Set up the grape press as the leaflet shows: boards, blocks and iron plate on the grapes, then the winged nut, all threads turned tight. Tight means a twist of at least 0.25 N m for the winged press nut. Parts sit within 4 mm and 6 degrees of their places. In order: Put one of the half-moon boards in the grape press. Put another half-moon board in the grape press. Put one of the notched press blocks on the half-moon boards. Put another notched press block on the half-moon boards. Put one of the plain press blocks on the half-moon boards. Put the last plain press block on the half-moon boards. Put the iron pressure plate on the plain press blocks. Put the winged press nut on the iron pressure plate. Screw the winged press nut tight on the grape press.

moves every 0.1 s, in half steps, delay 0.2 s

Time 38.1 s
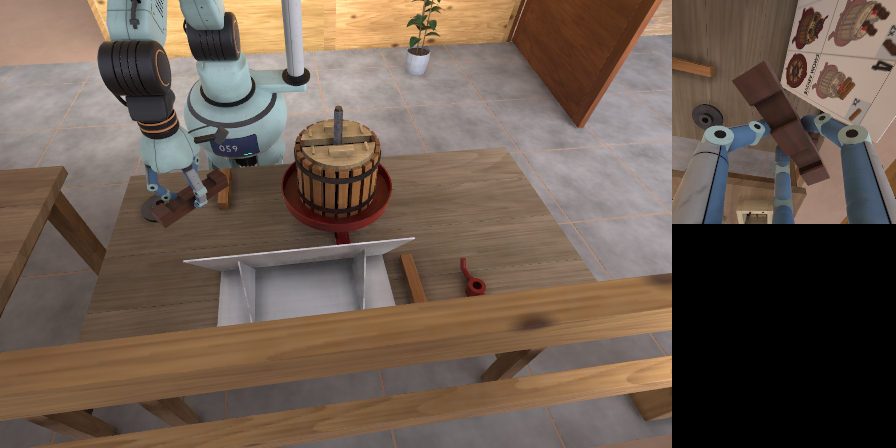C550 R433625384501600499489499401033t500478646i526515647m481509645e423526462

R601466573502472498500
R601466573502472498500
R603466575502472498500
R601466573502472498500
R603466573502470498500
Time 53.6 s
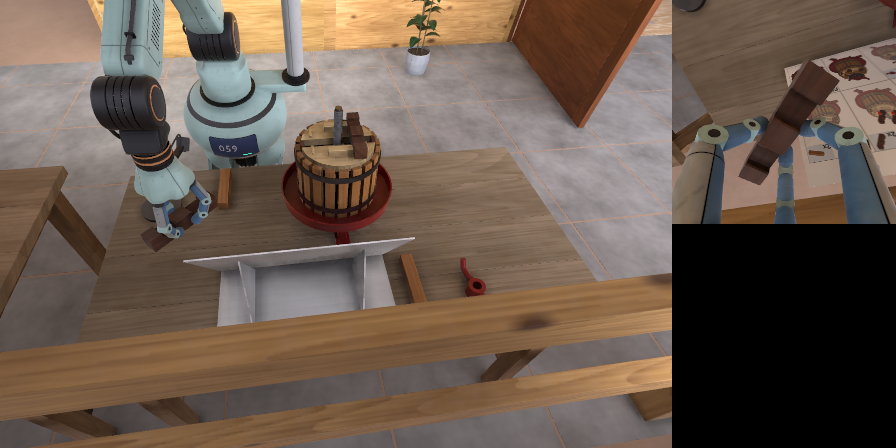C550 R430632373499600499583500445034t500472647i519513644m482513645e424531453

R579482597502468500500
R582482598502468500500
R579482597504468499500
R581482596504468499500
R581480596504468499500
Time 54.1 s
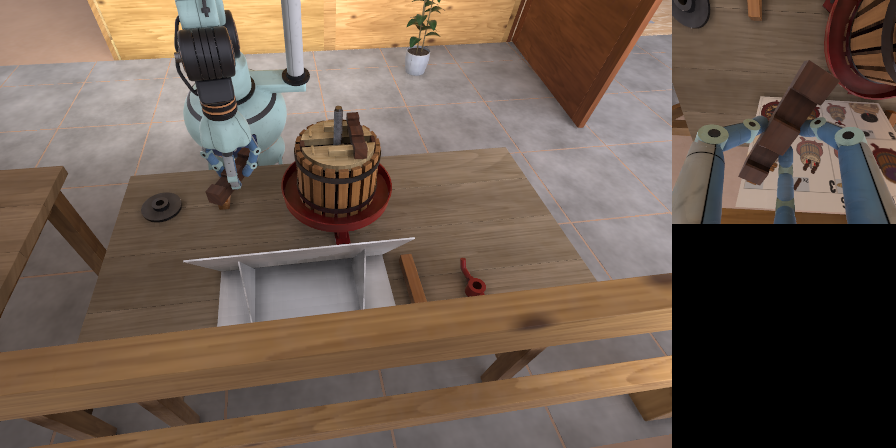C550 R452627400498600499596502473034t500472647i519513644m482513645e427521472

R582480598504468499500
R579482597502468500500i500495499m501495499
R578488591502470500500
R576494581504474499500
R569510552504484499500i498497499m502496499
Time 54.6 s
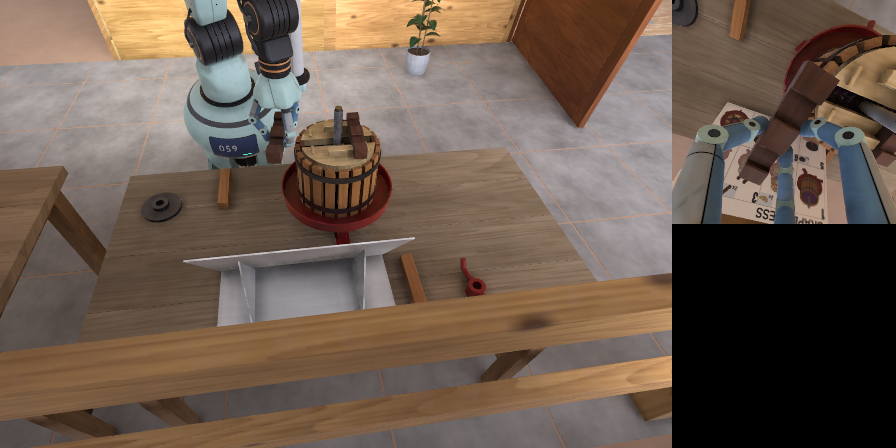C550 R473622427497600500600503503034t500471647i519513645m482513645e426517484

R559526524
R543526509
R528518504
hold
R502502502
